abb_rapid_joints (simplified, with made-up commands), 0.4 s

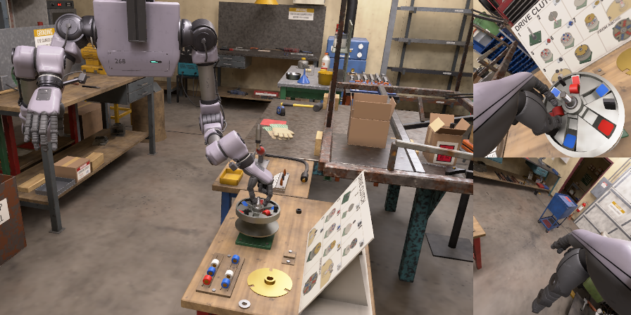R joints 24 16 127 -163 112 -169, 476 -198 399, 0 0 -100, 100 0 0, 96, tips 15 -12 123, 26 105 124, 5 106 125, -16 106 122, -40 102 103. L joints -13 7 105 -29 -85 79, 342 408 126, 0 0 -100, -23 -97 0, 10, tips 15 -29 124, 22 -63 125, 5 -45 63, -12 -43 55, -28 -40 51. Torso joints 619. Base. Camera 1601 122 778, -92 14 -36, 14 99 4
T_ROB_R: MoveAbsJ [23.9,16.5,127.0,-162.7,112.3,-169.4], v10, fine, tool0;
T_ROB_R: g_MoveTo 96.0;
T_ROB_R: Set_thumb [15.0,-12.0,123.1];
T_ROB_R: Set_index [25.9,105.4,124.4];
T_ROB_R: Set_middle [5.0,106.3,125.3];
T_ROB_R: Set_ring [-16.1,106.2,121.7];
T_ROB_R: Set_little [-39.7,102.0,103.2];
T_ROB_L: MoveAbsJ [-12.7,7.1,105.0,-29.3,-85.0,79.4], v10, fine, tool0;
T_ROB_L: g_MoveTo 9.8;
T_ROB_L: Set_thumb [15.5,-29.1,123.9];
T_ROB_L: Set_index [21.9,-63.2,125.3];
T_ROB_L: Set_middle [5.0,-44.7,62.9];
T_ROB_L: Set_ring [-11.8,-43.4,55.4];
T_ROB_L: Set_little [-27.8,-40.5,51.1];
Set_torso [619.5];
Set_base [0.0,0.0,0.0];

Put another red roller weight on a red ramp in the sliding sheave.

T_ROB_L: MoveAbsJ [-12.4,7.7,109.4,-28.6,-89.2,77.2], v60, fine, tool0;
T_ROB_L: g_MoveTo 10.4;
T_ROB_L: Set_thumb [15.1,-29.2,123.8];
T_ROB_L: Set_index [21.9,-65.6,126.0];
T_ROB_L: Set_middle [5.0,-44.2,64.9];
T_ROB_L: Set_ring [-11.8,-42.4,56.8];
T_ROB_L: Set_little [-27.7,-40.0,52.6];
Set_base [0.0,0.1,0.0];
